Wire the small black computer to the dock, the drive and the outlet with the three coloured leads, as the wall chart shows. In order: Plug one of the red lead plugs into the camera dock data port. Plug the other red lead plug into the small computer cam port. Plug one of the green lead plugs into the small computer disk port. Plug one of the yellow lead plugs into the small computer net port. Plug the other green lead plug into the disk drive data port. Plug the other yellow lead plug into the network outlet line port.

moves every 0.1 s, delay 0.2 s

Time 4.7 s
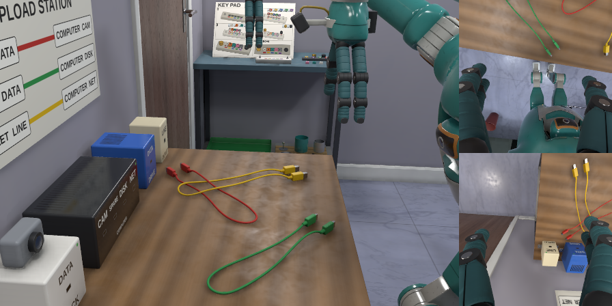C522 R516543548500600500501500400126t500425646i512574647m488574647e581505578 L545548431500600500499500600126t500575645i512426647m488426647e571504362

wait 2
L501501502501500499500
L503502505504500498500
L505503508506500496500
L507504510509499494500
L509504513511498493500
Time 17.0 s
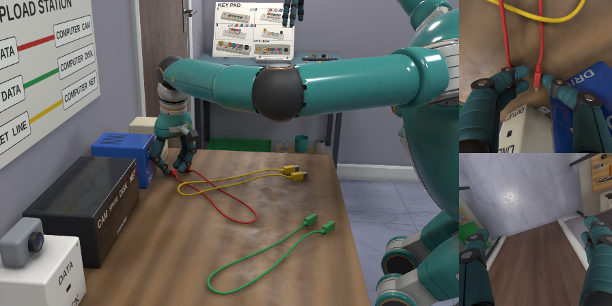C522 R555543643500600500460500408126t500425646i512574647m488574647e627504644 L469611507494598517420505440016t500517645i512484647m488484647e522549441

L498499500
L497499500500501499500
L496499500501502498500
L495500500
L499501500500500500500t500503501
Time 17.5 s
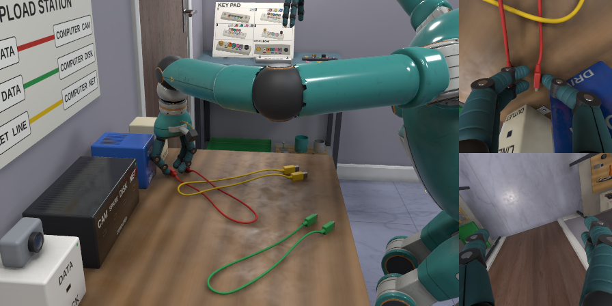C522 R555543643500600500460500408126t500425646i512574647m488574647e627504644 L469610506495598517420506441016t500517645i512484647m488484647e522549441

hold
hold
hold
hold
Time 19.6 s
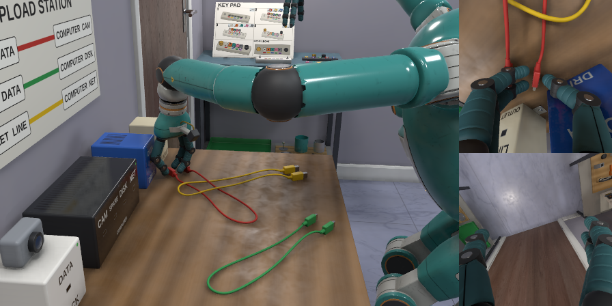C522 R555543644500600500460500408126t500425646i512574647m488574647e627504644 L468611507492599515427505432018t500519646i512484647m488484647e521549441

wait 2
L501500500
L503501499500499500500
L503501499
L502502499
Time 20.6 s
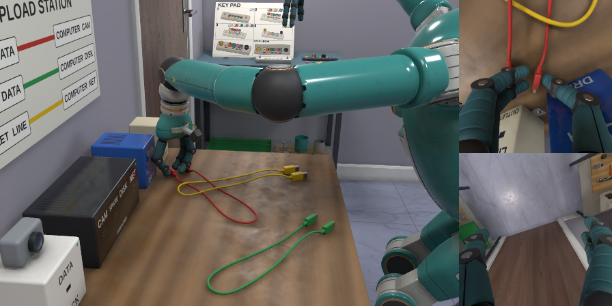C522 R555543643500600500460500408126t500425646i512574647m488574647e627504644 L469612507492599515428505431016t500518646i512485646m488484647e522550441

L500500500i500498500
hold
hold
hold
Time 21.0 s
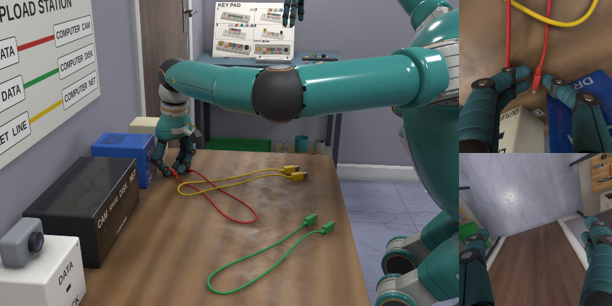C522 R555543643500600500460500408126t500425646i512574647m488574647e627504644 L469612506493599515428505431016t500518646i512484646m488484647e522550441

hold
hold
L501501500500499500500i500499501
L502501500500498501500t500495500i500503501m500504500
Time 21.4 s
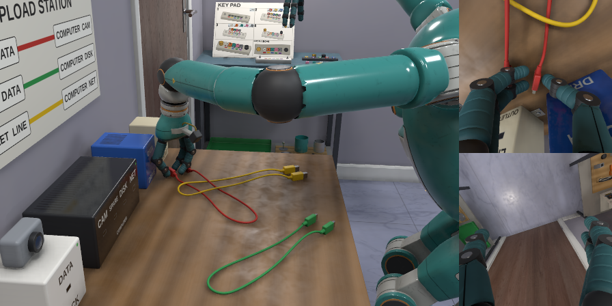C522 R555543643500600500460500408126t500425646i512574647m488574647e627504644 L469612506493599515428505431017t500518646i512483646m488484647e522550441

Lt500494500i500504500m500505500
Li500505500m500505500
Lt500494500i500505500m500505500
Lt500494500i500505500m500506500
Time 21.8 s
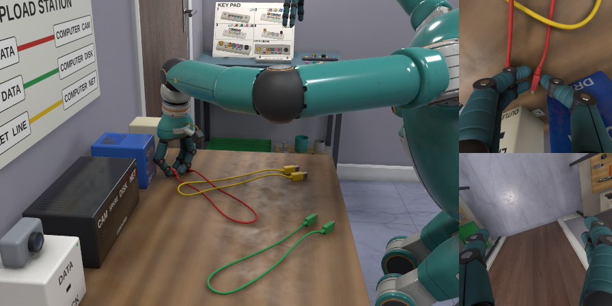C522 R555543643500600500460500408126t500425646i512574647m488574647e627504644 L469612507492599515429505430009t500513646i512487647m488487647e522550440

Lt500499499i500505500m500500499
Lt500494497i500504498m500505498
Lt500486492i500510495m500511494
Lt500477488i500516492m500518492
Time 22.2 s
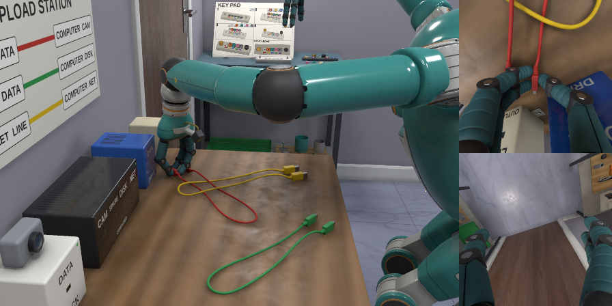C522 R555543644500600500460500408126t500425646i512574647m488574647e627504644 L469612507492599515429505430006t500512646i512489647m488488647e522550440

Lt500477487i500517492m500519491
Lm500518492
L500497500t500478488
L500492500i500517492
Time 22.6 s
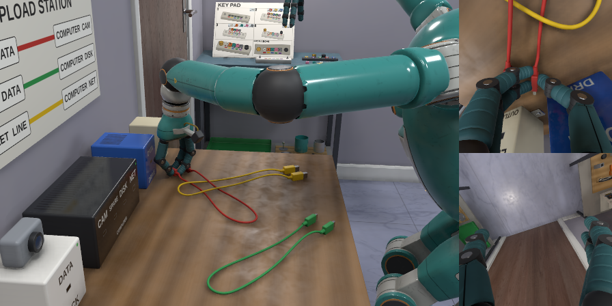C522 R555543644500600500460500408126t500425646i512574647m488574647e627504644 L469612506492599515429504430003t500509645i512490646m488490646e522550440

L499486500
L499483500
L500489500
L500496500
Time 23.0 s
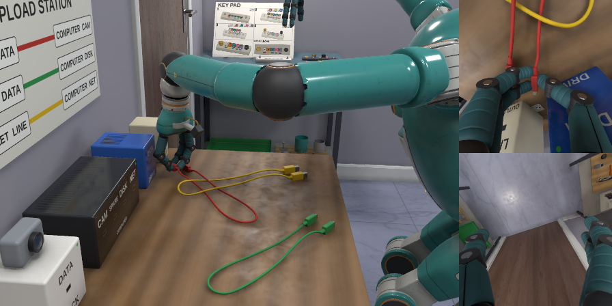C522 R555543643500600500460500408126t500425646i512574647m488574647e627504644 L469607506491599515429504430003t500509645i512490646m488490646e522548440

hold
hold
L502493488500499500500
L505485475500497500500
L506482464498493502500
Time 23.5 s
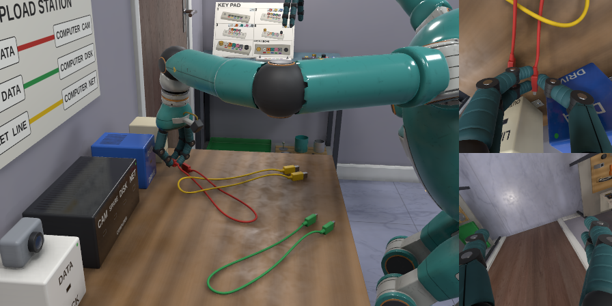C522 R555543644500600500460500408126t500425646i512574647m488574647e627504644 L469605504491599515429504430003t500509645i512490646m488490646e523547438

L506483457496489504500
L506485453491487506500
L506488453487488508500
L505490454485488508500
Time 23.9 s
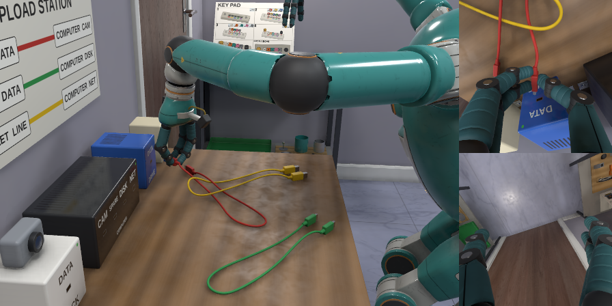C522 R555543643500600500460500408126t500425646i512574647m488574647e627504644 L472597486484599506441495420003t500509645i512490646m488490646e529540425

L504492454483488508500
L503494455482489508500e510491489
L503495454482489508500e508491492
L504496453481490507500
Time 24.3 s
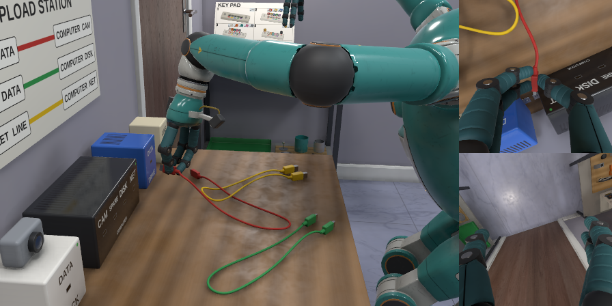C522 R555543643500600500460500408126t500425646i512574647m488574647e627504644 L473594465472594478458468415003t500509645i512490646m488490646e535536418

L503496453481491506500
L503498453481491505500
L503499452481491505500
L502500452481492504500
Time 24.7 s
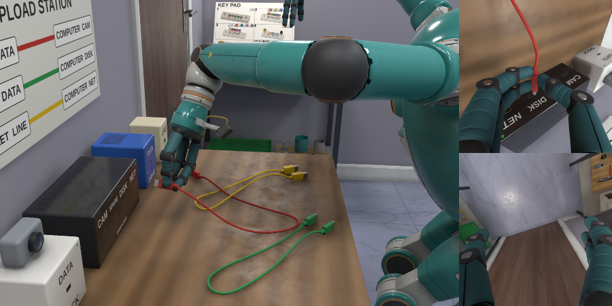C522 R555543643500600500460500408126t500425646i512574647m488574647e627504644 L474592443469580449474441423003t500509645i512490646m488490646e538534415

L501500452481493504500
L501501452480493503500
L501502453479493503500
L499504454478495503500
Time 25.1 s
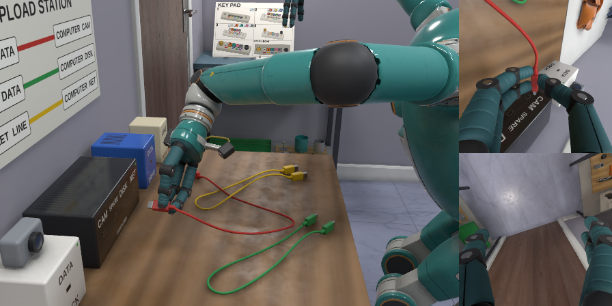C522 R555543643500600500460500408126t500425646i512574647m488574647e627504644 L475592421472560425486420441003t500509645i512490646m488490646e540536412

L498505455477497502500
L497507457477498502500
L496509461479500502500e494512503
L494511468482501501500
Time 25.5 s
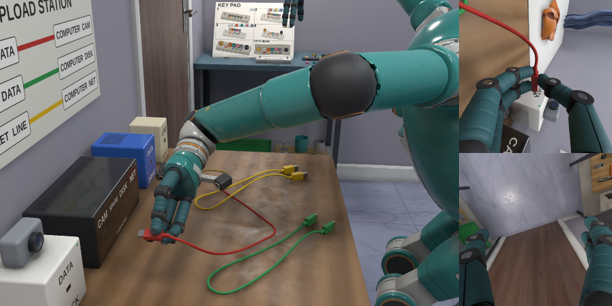C522 R555543643500600500460500408126t500425646i512574647m488574647e627504644 L474593401476530408493405471003t500509645i512490646m488490646e539541412

L492512475486501501500
L491514483t500479489i500518491
L491513491498500500500
L494508497
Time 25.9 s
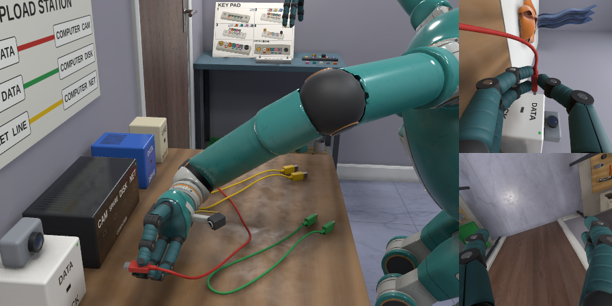C522 R555543643500600500460500408126t500425646i512574647m488574647e627504644 L470598389475510404494401491003t500509645i512490646m488490646e537547415

L498503500
hold
hold
L490503500
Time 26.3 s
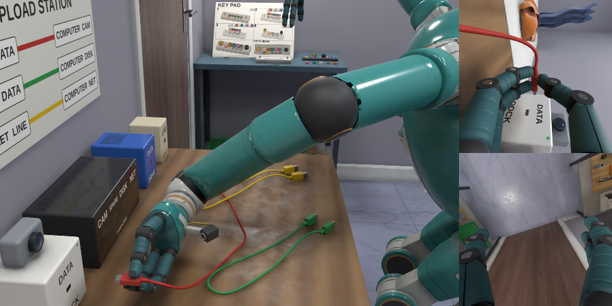C522 R555543644500600500460500408126t500425646i512574647m488574647e627504644 L469600388475510404494401491003t500509645i512490646m488490646e536549416

L479507499
L475508499
L477507500
L486504500
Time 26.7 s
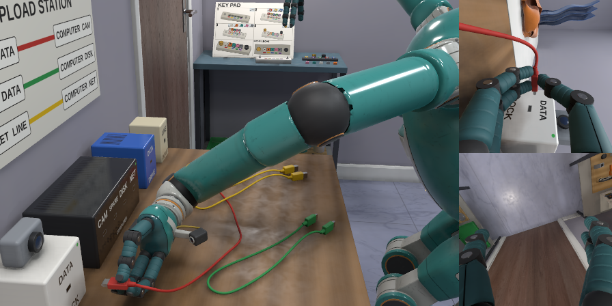C522 R555543644500600500460500408126t500425646i512574647m488574647e627504644 L462603388475510404494401491003t500509645i512490646m488490646e532553421

hold
hold
hold
L499500501
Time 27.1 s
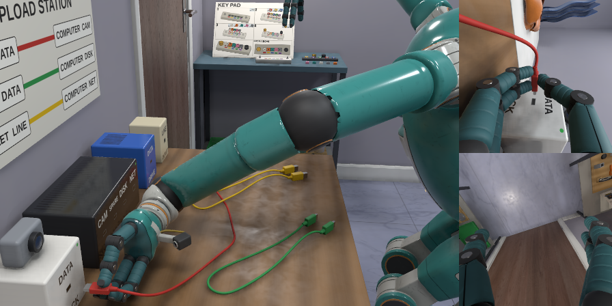C522 R555543643500600500460500408126t500425646i512574647m488574647e627504644 L458604388475510404494401491003t500509645i512490646m488490646e531556423

L497500503
L496500504
L496500504
L496500505
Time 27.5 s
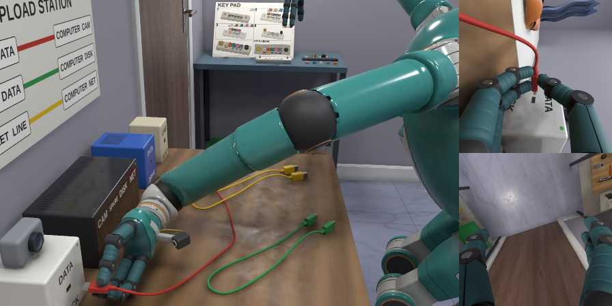C522 R555543643500600500460500408126t500425646i512574647m488574647e627504644 L457604389475510404494401491003t500509645i512490646m488490646e530556424

L497501505
L497500503
L497500500
L497500498
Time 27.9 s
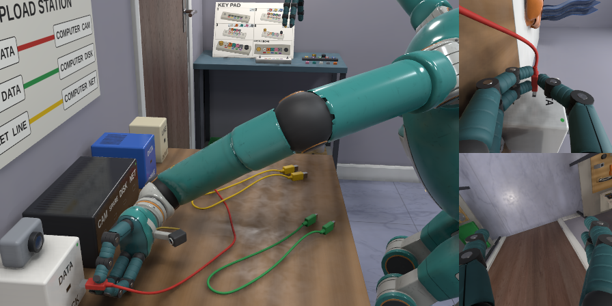C522 R555543644500600500460500408126t500425646i512574647m488574647e627504644 L456604391475510404494401491003t500509645i512490646m488490646e529557426

L497501498
L497501498
L497500498
L497500498
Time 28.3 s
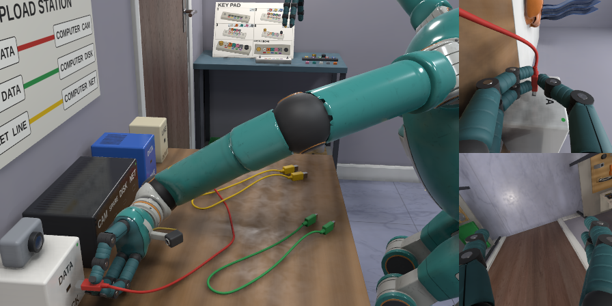C522 R555543643500600500460500408126t500425646i512574647m488574647e627504644 L454604390475510404494401491003t500509645i512490646m488490646e529558427

L497500498
L497500498
L497500498
L497500498
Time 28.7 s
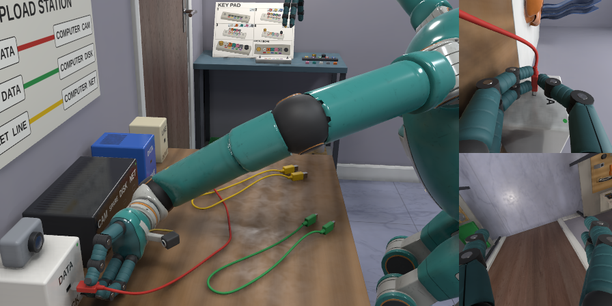C522 R555543643500600500460500408126t500425646i512574647m488574647e627504644 L453604389475510404494401491003t500509645i512490646m488490646e529559428

L497500497
L497501498
L497501498
L500500500
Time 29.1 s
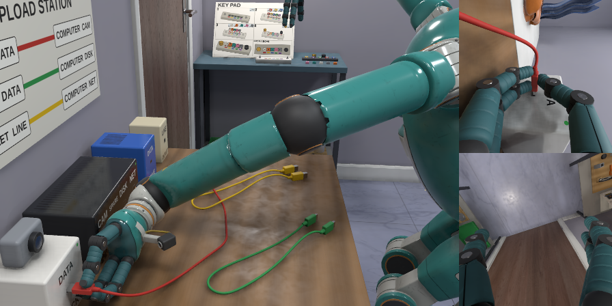C522 R555543644500600500460500408126t500425646i512574647m488574647e627504644 L452604388475510404494401491003t500509645i512490646m488490646e528559428

hold
hold
hold
hold
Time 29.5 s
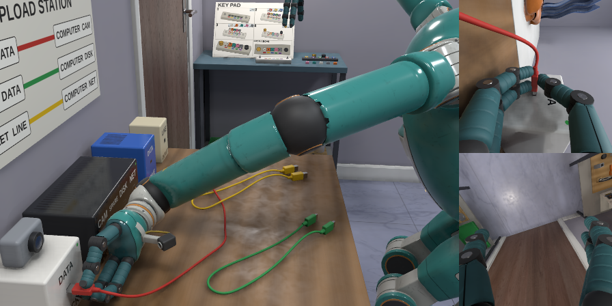C522 R555543643500600500460500408126t500425646i512574647m488574647e627504644 L452604388475510404494401491003t500509645i512490646m488490646e528559428

hold
L499499500
L498499500
L496500501
L495500501
L494499500
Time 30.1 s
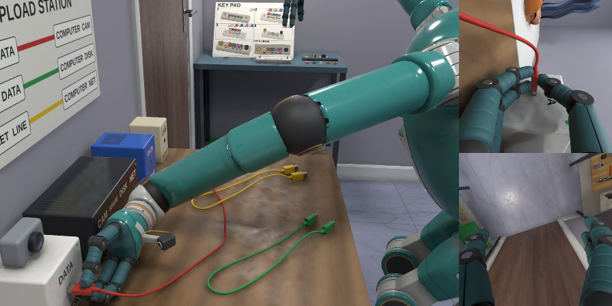C522 R555543643500600500460500408126t500425646i512574647m488574647e627504644 L452604388475510404494401491003t500509645i512490646m488490646e528560429

L494499500501501500500
L493499500t500480490i500519491m500519491
L492500500
L492500501
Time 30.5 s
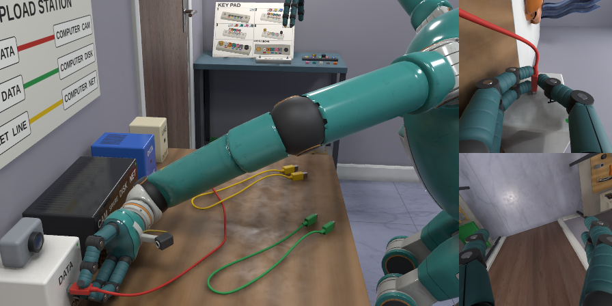C522 R555543643500600500460500408126t500425646i512574647m488574647e627504644 L451604388475511404493401491003t500509645i512490646m488489646e528560430

L491499501t500478488i500517492m500518492
L492499501
hold
L495500500
